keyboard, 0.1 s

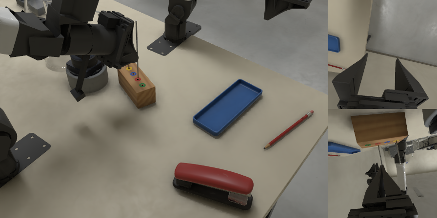R -68 441 611, 64 43 63, -70 -2 72, 2. L 282 427 807, 2 100 2, 60 -3 80, 75. Camera 555, 0 70 72, 100 0 0

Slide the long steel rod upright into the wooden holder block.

R> f3 x2
